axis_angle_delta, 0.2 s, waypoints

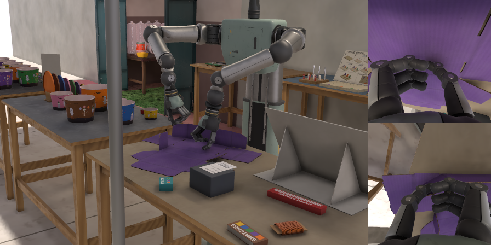R 502 -150 65, -6 20 -98, -22 95 21, 0, tips 0 0 145, 23 11 108, 0 12 108, -23 11 108. L 591 70 19, 16 -12 -98, -1 99 -12, 0, tips 0 -1 144, 23 -11 108, 0 -11 108, -23 -11 108. Base. Camera 2153 1114 625, -78 -58 -25, -60 80 1

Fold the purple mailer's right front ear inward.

right position: 2.2 1.6 0.1; rotation: -0.26 -0.95 -0.17 0.1; thumb: 0.0 0.0 0.0; index: 0.0 0.0 0.0; middle: 0.0 0.0 0.0; ring: 0.0 0.0 0.0
left position: -0.5 0.3 -1.4; rotation: 0.69 0.71 -0.15 1.1; gripper: 1.3; thumb: 0.0 2.0 0.9; index: 0.0 0.0 0.0; middle: 0.0 -0.1 0.0; ring: 0.0 0.0 0.0
base: 0.0 0.0 0.0
